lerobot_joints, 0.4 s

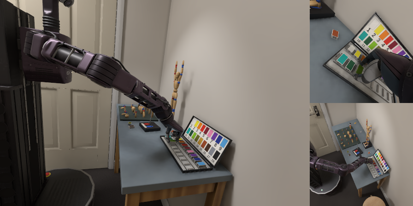R joints 78 42 -108 67 63 -32 46, 631 -264 25, 0 0 -100, 100 0 0, 15, tips 12 20 104, 12 57 105, 6 37 53, -8 35 47, -18 34 43. Torso joints 590. Base. Camera 336 -841 345, 29 93 -22, 96 -27 12
{"j1.pos": 78.5, "j2.pos": 42.2, "j3.pos": -108.5, "j4.pos": 66.8, "j5.pos": 62.8, "j6.pos": -31.6, "j7.pos": 46.3, "grip.pos": 19, "thumb_x.pos": 12.3, "thumb_y.pos": 19.5, "thumb_z.pos": 104.3, "index_x.pos": 12.2, "index_y.pos": 57.1, "index_z.pos": 105.4, "middle_x.pos": 5.6, "middle_y.pos": 37.3, "middle_z.pos": 53.1, "ring_x.pos": -8.4, "ring_y.pos": 34.7, "ring_z.pos": 47.5, "little_x.pos": -18.0, "little_y.pos": 34.4, "little_z.pos": 43.3, "t1.pos": 590.3, "forward.pos": 0.0, "left.pos": 0.0, "turn_left.pos": 0.0}

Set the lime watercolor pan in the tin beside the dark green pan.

{"j1.pos": 78.5, "j2.pos": 42.4, "j3.pos": -108.4, "j4.pos": 66.9, "j5.pos": 62.9, "j6.pos": -31.6, "j7.pos": 46.2, "grip.pos": 1, "thumb_x.pos": 12.6, "thumb_y.pos": 31.5, "thumb_z.pos": 101.4, "index_x.pos": 13.9, "index_y.pos": 44.7, "index_z.pos": 102.4, "middle_x.pos": 5.6, "middle_y.pos": 37.4, "middle_z.pos": 53.1, "ring_x.pos": -9.0, "ring_y.pos": 35.2, "ring_z.pos": 46.9, "little_x.pos": -17.9, "little_y.pos": 34.9, "little_z.pos": 42.8, "t1.pos": 590.3, "forward.pos": -0.1, "left.pos": 0.1, "turn_left.pos": 0.0}
